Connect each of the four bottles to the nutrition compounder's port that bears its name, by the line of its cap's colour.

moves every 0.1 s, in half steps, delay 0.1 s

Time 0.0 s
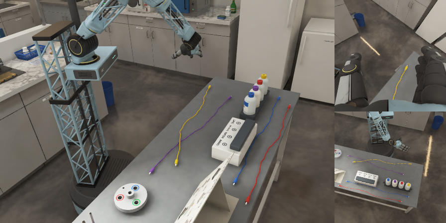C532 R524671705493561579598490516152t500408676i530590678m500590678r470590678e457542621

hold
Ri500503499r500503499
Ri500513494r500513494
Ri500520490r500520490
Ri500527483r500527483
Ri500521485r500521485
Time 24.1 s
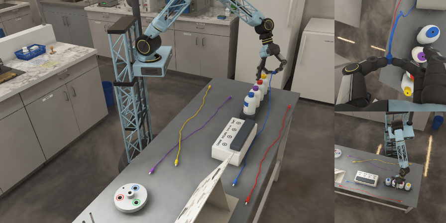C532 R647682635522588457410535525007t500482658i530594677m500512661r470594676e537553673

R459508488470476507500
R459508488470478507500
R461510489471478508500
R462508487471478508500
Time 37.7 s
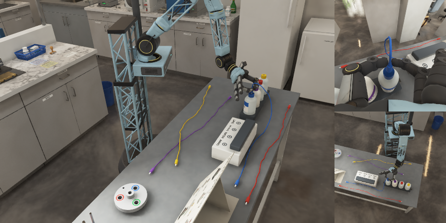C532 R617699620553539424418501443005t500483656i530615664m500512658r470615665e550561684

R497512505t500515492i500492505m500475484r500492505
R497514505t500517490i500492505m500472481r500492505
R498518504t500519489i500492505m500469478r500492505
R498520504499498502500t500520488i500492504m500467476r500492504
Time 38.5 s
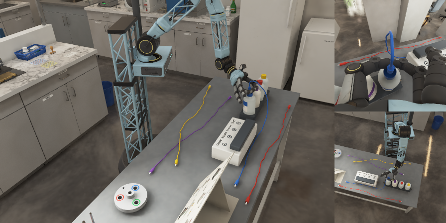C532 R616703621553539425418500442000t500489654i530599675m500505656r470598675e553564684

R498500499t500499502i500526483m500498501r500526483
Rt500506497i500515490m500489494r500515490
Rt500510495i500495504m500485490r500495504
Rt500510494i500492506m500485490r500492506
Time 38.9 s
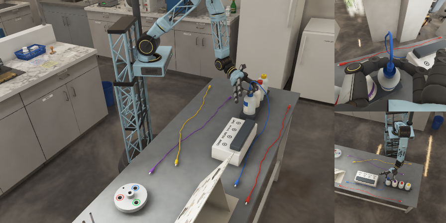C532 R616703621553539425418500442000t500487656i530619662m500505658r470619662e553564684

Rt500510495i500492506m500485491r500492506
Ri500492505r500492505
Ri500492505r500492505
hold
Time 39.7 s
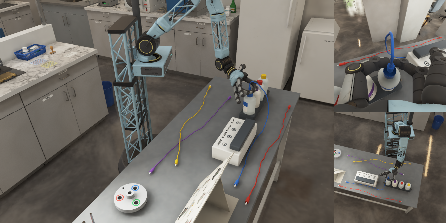C532 R616703621553539425418500442000t500486656i530614666m500508658r470614666e553564684

Rt500491502r500507494
Rt500494501
Rt500498500
Ri500501499r500503497
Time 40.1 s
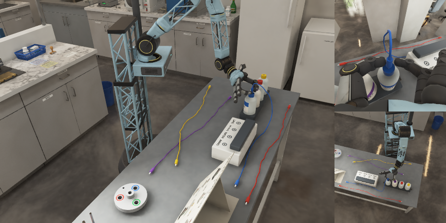C532 R616703621553539425418500442021t500476658i530624658m500520660r470622659e553564684

Rt500501500
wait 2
R500498500
R500492500
R499486502
R497480501
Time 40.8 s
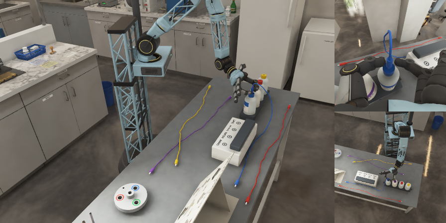C532 R616702621553539425418500442021t500476658i530625657m500521660r470622659e552563684

R497480501e483484498
R499482502e486486497
R499486502
R499492502
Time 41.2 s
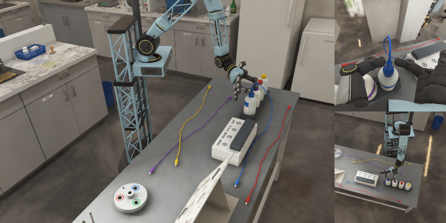C532 R616698621553538425418500442021t500476658i530625657m500521660r470622659e549560685

hold
hold
R501500498t500502500m500498500r500502498
R501500498t500505500m500495500
R501502498
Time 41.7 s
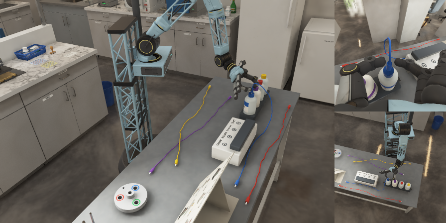C532 R616698621553538425418500442019t500477658i530625657m500520660r470622660e548560685

Rt500504500m500495500r500503497
Rt500504500m500495500
Rt500498500m500495500
R498502499t500499500m500499500
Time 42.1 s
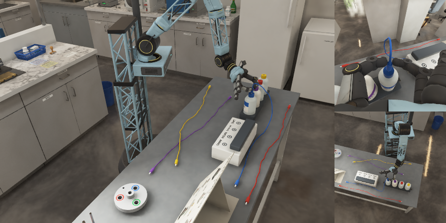C532 R616698621553538425418500442009t500482658i530625657m500514660r470621660e549560684

R499502497t500508495i500497503m500487492r500502498
Rt500518489i500493506m500475482r500499501
R499502502t500523484i500493506m500468473r500495504
R498508504t500522486i500492506m500470476r500493505
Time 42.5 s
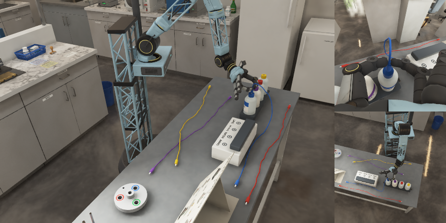C532 R616698621553538425418500442001t500484656i530620661m500508657r470619662e548560684

R498512504t500521488i500492506m500470478r500492506
R496514503i500492506r500492505
R497518501i500492505r500492505
R498520499t500521487i500492505m500469477r500493504
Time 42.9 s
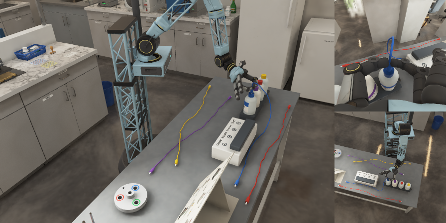C532 R616699622553539425418501442000t500485655i530611668m500509657r470609669e550561684

R497518501i500492505r500493504
R497522501i500492505r500493504
R499526502
hold
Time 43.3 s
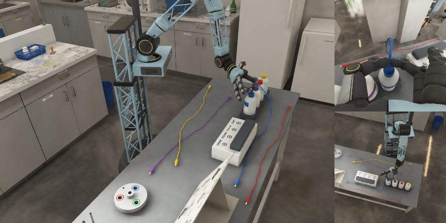C532 R616699621553538425418501443000t500486655i530601674m500509657r470601674e550561684

R496526503
hold
hold
R496518503
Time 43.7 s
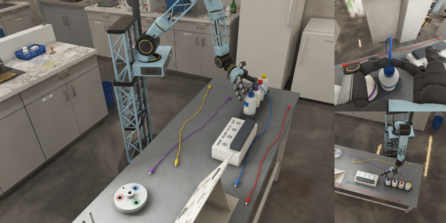C532 R616699621553539425418501443000t500486655i530599675m500509657r470599675e550561684

R496512503
R497504501
R497498501
R499498502
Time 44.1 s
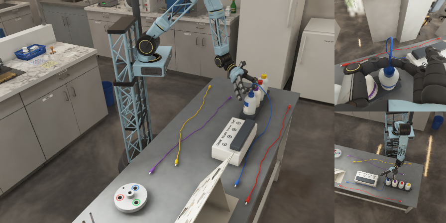C532 R616699622553539425418500442000t500486655i530599675m500509657r470599675e549560685

hold
R500498500t500518489i500499500m500471480r500497501
R498498499t500516491i500496502m500475484r500494503
Rt500513493i500494503m500479488r500493503
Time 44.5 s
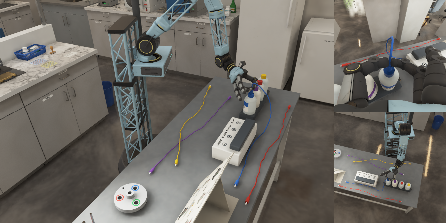C532 R616699622553539425418500442000t500486656i530598676m500509658r470596676e549560685

Rt500510495i500495502m500484492
Ri500499500r500499500
R499498502
hold
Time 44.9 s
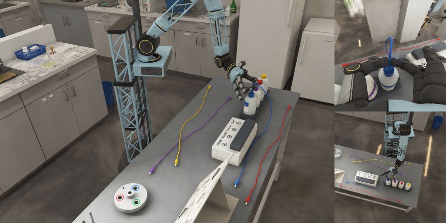C532 R616699622553538425418500442001t500485657i530594677m500509659r470592678e549560685

R500498500
hold
hold
Rt500511494m500483490r500501499
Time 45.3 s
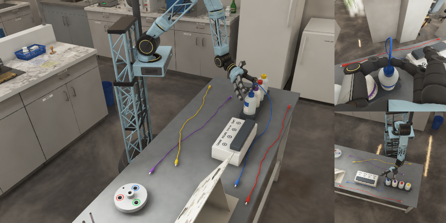C532 R616699622553538425418500442001t500485657i530595677m500509659r470593677e549560685

R500496500
hold
R499496502
hold
hold
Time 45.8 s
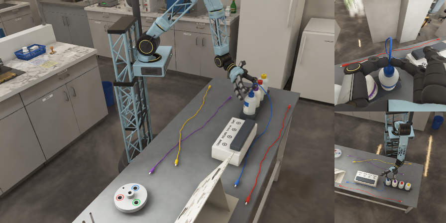C532 R616698622553538425418500442001t500485658i530595677m500509659r470594676e549560685

hold
hold
R499500502i500501499r500501500
R499502502t500506496i500509495m500490494r500510495
R500502500t500498499i500517491m500503499r500517491
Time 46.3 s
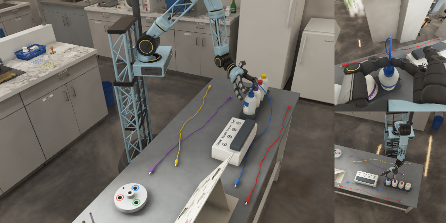C532 R616699622553538425418500442001t500485658i530597675m500509659r470597675e549560685

Rt500493501i500522487m500510501r500522487
Rt500493501i500518488m500511501r500517489
Rt500494501i500511491m500509502r500514489
Rt500497500i500507494m500503501
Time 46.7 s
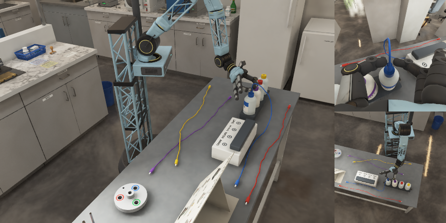C532 R616699622553538425418500442018t500478658i530620661m500520660r470620661e549560685

Rt500499500i500505496
hold
hold
hold
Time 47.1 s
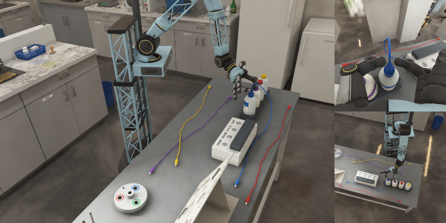C532 R616699622553538425418500442020t500477658i530624657m500520660r470624657e549560685

hold
hold
R498502499
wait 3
R491496513t500497500m500503500
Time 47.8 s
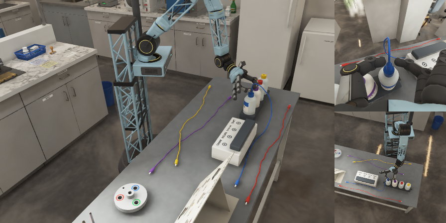C532 R616699622553539425418500442020t500477658i530624657m500520660r470624657e549561685

R479492532t500495500m500505500
R465490552
R453490566e486482529
R445490578502502501500e481480533
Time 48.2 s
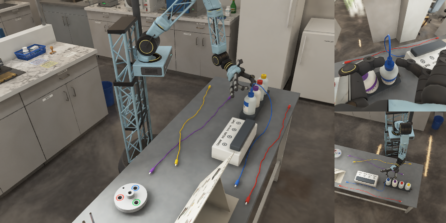C532 R610698630553539425418500442028t500473658i530624657m500525661r470624657e547557690

R442492583504506500500
R452502577516512499500
R469512565527516500500
R485516544531520500500
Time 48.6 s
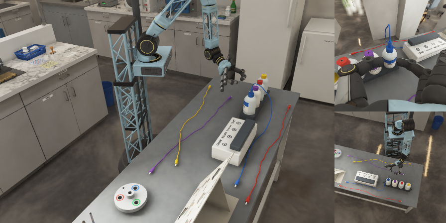C532 R599697647549545425415505447029t500473658i530625657m500525661r470625657e541552697

R495518531533522501500
R501520525533522501500
R500520522533520501500
R501520521534520499500
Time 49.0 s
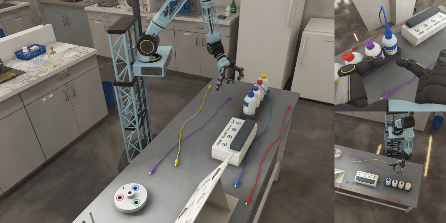C532 R597702654538562431408516464029t500473658i530625657m500525661r470625657e536548695

R501520521534520499500
R501520521533520501500
R499520520533520501500
R499518520534520499500
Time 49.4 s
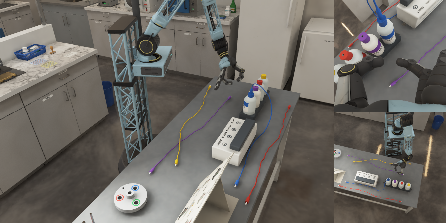C532 R597707659528577443404523484029t500473658i530625657m500525661r470625657e533546692

R497520519534520499500
R497520519533520501500e489498461
R500520518533518501500
R498520517534518499500
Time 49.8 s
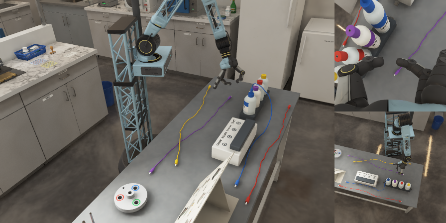C532 R597711664521589459403525505029t500473658i530625657m500525661r470625657e531545684

R497522519534520499500
R499522520534520499500
R499522520533520501500
R495524518535520502500
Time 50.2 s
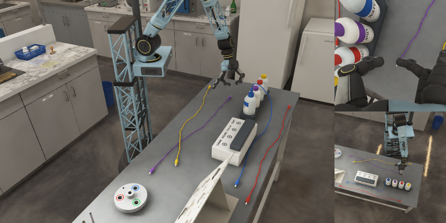C532 R596716669517596479406522526029t500473658i530625657m500525661r470625657e530547673

R495524518534520499500
R496524516534520499500
R495524520534518499500
R495524520534518499500
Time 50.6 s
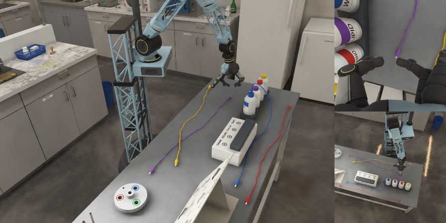C532 R596721674515599501412513545029t500473658i530625657m500525661r470625657e528554654

R495524520534520499500
R495526518536520500500
R495530518534518499500
R495542515530516499500
